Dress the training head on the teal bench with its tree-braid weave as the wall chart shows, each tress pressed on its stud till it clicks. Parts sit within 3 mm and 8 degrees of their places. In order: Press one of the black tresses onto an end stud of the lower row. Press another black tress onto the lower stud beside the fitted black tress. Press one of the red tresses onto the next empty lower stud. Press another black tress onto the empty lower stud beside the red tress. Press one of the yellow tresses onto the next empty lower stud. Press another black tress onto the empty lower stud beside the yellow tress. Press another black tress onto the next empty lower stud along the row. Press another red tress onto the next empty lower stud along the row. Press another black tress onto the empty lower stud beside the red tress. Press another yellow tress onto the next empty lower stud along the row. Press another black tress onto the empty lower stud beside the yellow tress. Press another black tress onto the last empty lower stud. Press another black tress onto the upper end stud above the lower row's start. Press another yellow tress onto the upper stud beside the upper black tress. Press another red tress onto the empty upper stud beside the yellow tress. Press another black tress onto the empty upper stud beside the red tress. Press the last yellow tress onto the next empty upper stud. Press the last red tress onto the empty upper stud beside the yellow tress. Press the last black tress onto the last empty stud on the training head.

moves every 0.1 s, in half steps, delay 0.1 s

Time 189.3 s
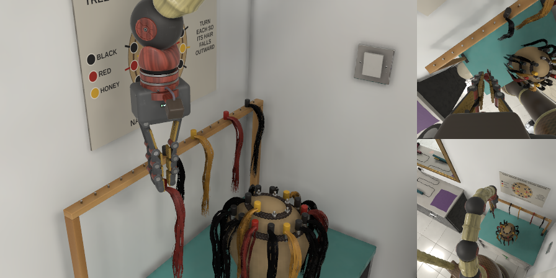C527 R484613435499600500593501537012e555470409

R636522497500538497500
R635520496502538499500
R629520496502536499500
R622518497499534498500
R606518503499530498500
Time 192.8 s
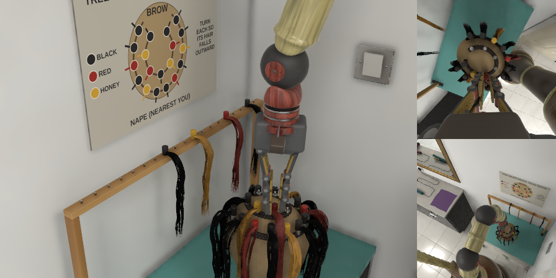C527 R534633444500600500599500485012e570469421

R504512502
hold
hold
R503504500
R503496500
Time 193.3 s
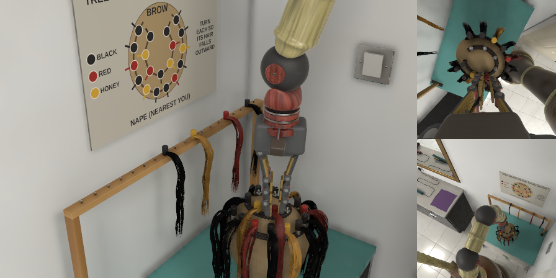C527 R534634444500600500599500485011e570470422

R503492500
R503490500
hold
hold
R504496499
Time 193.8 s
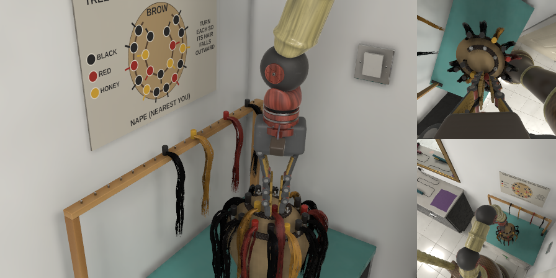C527 R534634444500600500599500485012e570469422

hold
hold
hold
R503496500
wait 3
R503496500500500500510
R503496500500500500505
hold
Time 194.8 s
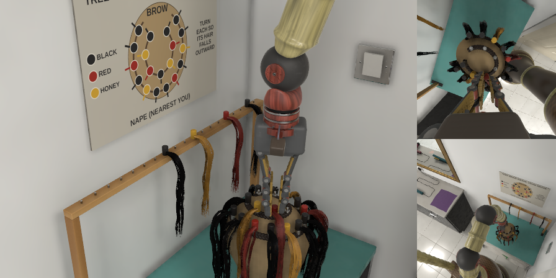C527 R534634444500600500599500485012e570470422

hold
hold
hold
hold
R503488500
R501476502
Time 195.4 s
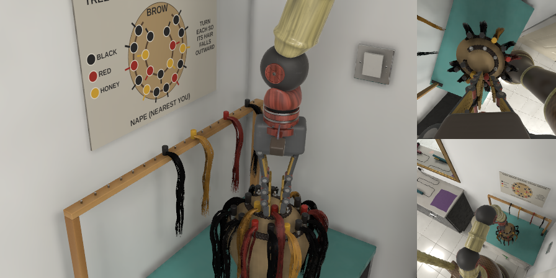C527 R534634444500600500599500485017e570469422

R494464505
R485458510500496500503
R460454524500484500500
R435456536500470500500
R412458548500458500500
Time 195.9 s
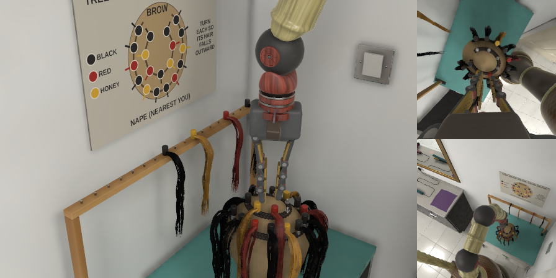C527 R530626447500600500599500489017e572465420

R402460555500448500500
R396456560500440500500
R396456560500436500500
R398456560501438502500
R403460556500442503500
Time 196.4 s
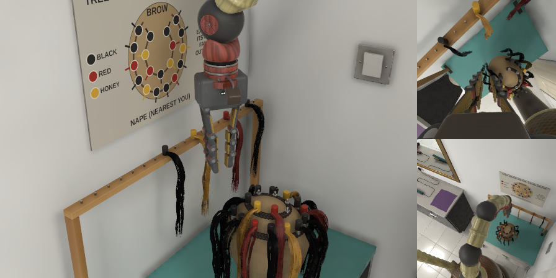C527 R504616460501600500594499534020e564469423

R412470551500452503500
R424484543501464502500
R441498533501476502500
R457502524501486502500
R478502514
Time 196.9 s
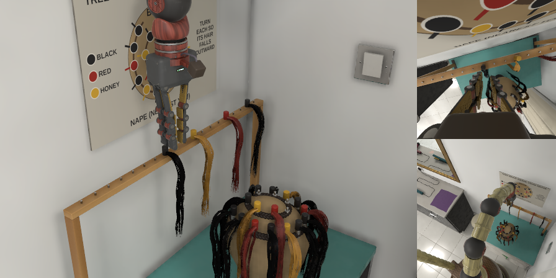C527 R482610472501600500574500567020e555479428

R491498508
hold
hold
hold
hold
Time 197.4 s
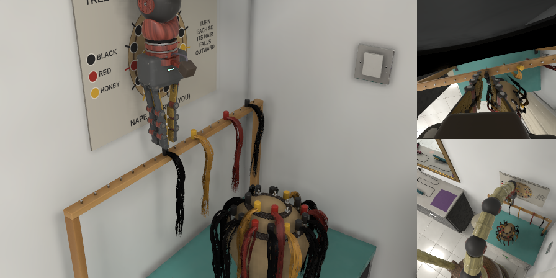C527 R479611474500600500572500569020e553481429

hold
hold
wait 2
R504500499
R504506499
R503510500
